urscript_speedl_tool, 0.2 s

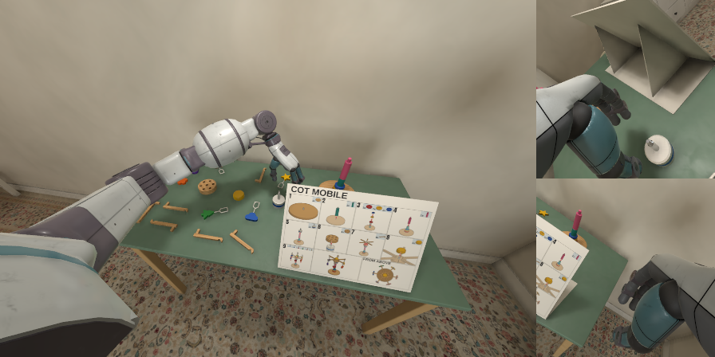R 590 284 120, 0 100 0, 13 0 99, 38, tips 21 29 153, 34 87 154, 9 87 154. L 67 515 550, -1 100 1, -86 -2 52, 67, tips 21 -14 153, 34 -101 155, 9 -102 154. Base. Head 30 42. Camera 646, 0 67 74, 100 0 0

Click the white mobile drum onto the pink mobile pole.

speedl(in_tool([0.000, 0.000, 0.000, 0.00, 0.00, 0.00]), a=5) # right
rq_move(173) # right
set_thumb([0.000, 0.000, 0.000]) # right
set_index([0.000, 0.000, 0.000]) # right
set_middle([0.000, 0.000, 0.000]) # right
speedl(in_tool([0.017, 0.031, 0.022, 0.03, 0.01, -0.08]), a=5) # left
rq_move(111) # left
set_thumb([0.000, 0.000, 0.000]) # left
set_index([0.000, 0.000, 0.000]) # left
set_middle([0.000, 0.000, 0.000]) # left
set_base([0.000, 0.000, 0.00])
set_head([0.00, 0.00])
